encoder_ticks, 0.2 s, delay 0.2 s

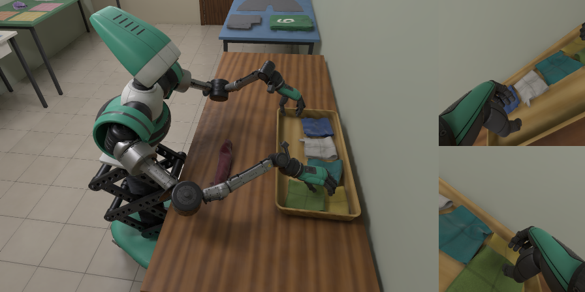R joints 76 32 -63 78 23 -52 52, 758 -153 840, 38 1 -93, 93 1 38, 36, tips 15 22 124, 21 72 125, 4 72 125, -13 73 122, -27 75 110. L joints 67 27 -30 97 29 -95 31, 645 174 935, 7 0 -100, -100 -2 -7, 39, tips 15 -20 124, 21 -74 125, 4 -74 125, -12 -75 122, -28 -77 109. Torso joints 160. Base. Camera 527 -904 1680, -14 74 -66, 99 15 -3
2915,2414,1335,2932,2305,1460,2634,36,15,22,124,21,72,125,4,72,125,-13,73,122,-27,75,110,2815,2353,1707,3154,2380,967,2400,39,15,-20,124,21,-74,125,4,-74,125,-12,-75,122,-28,-77,109,160,0,0,2048

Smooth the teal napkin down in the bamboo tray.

2936,2388,1338,2910,2310,1457,2615,36,15,21,124,21,72,125,4,73,125,-13,73,122,-27,75,110,2815,2353,1707,3154,2380,967,2400,39,15,-20,124,21,-74,125,4,-74,125,-12,-74,122,-28,-76,109,160,0,0,2048
